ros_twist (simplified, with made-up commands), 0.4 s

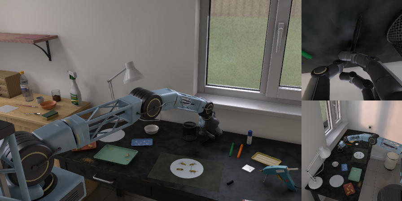R 1106 -290 36, 54 -7 -84, 23 97 6, 24, tips 0 -25 176, 30 -22 153, 0 23 178, -30 -22 153. Camera -378 -690 865, 81 45 -37, 48 -88 -3

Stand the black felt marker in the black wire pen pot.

twist: {linear: {x: -0.006, y: 0.002, z: -0.001}, angular: {x: 0.00, y: 0.02, z: 0.00}}
gripper: {position: 0.024}
thumb: {thumb_x: 0.000, thumb_y: 0.000, thumb_z: 0.000}
index: {index_x: 0.000, index_y: -0.002, index_z: -0.006}
middle: {middle_x: 0.000, middle_y: 0.000, middle_z: 0.000}
ring: {ring_x: 0.000, ring_y: -0.003, ring_z: -0.007}
